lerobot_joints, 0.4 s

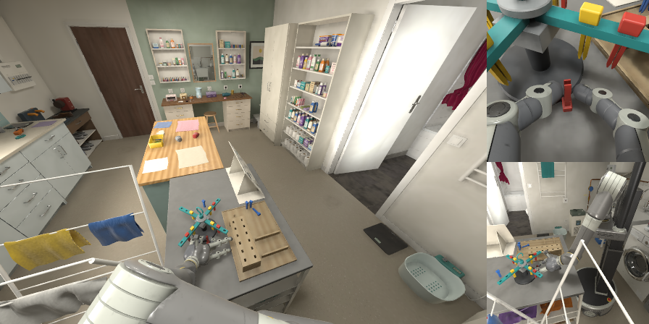R joints -90 57 -21 116 96 -46 96, 448 424 913, 85 1 -52, 0 -100 -3, 12, tips 0 -18 176, 30 125 157, 0 17 178, -30 125 157. Torso joints 853. Base. Camera 27 170 1739, 80 12 -58, 14 -99 0
{"j1.pos": -89.6, "j2.pos": 56.7, "j3.pos": -21.2, "j4.pos": 115.5, "j5.pos": 96.0, "j6.pos": -46.2, "j7.pos": 95.6, "grip.pos": 8, "thumb_x.pos": 0.0, "thumb_y.pos": -18.4, "thumb_z.pos": 176.2, "index_x.pos": 30.3, "index_y.pos": 124.9, "index_z.pos": 156.7, "middle_x.pos": 0.0, "middle_y.pos": 16.8, "middle_z.pos": 178.0, "ring_x.pos": -30.3, "ring_y.pos": 124.9, "ring_z.pos": 156.7, "t1.pos": 853.0, "forward.pos": 0.0, "left.pos": 0.0, "turn_left.pos": 0.0}

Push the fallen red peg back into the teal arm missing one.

{"j1.pos": -89.6, "j2.pos": 56.7, "j3.pos": -21.2, "j4.pos": 115.5, "j5.pos": 96.0, "j6.pos": -46.2, "j7.pos": 95.6, "grip.pos": 0, "thumb_x.pos": 0.0, "thumb_y.pos": -11.0, "thumb_z.pos": 175.3, "index_x.pos": 30.3, "index_y.pos": 124.7, "index_z.pos": 156.6, "middle_x.pos": 0.0, "middle_y.pos": 9.5, "middle_z.pos": 177.2, "ring_x.pos": -30.3, "ring_y.pos": 124.6, "ring_z.pos": 156.6, "t1.pos": 853.0, "forward.pos": 0.0, "left.pos": 0.0, "turn_left.pos": 0.0}
